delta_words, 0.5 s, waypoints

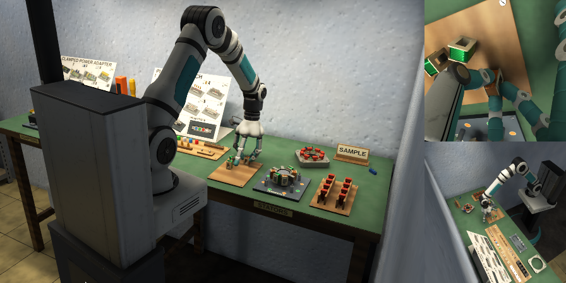R 136 606 1236, -8 99 -14, 98 5 -20, 15, tips 0 -15 146, 93 -31 143, 8 10 144, -11 15 147, -96 -31 142. Base. Camera 644, 0 40 92, 100 0 0

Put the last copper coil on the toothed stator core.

R right 4 up 14 near 3 ccw 1 close 14t500507496i496502502m497500499r506490494l496498497 B500500500
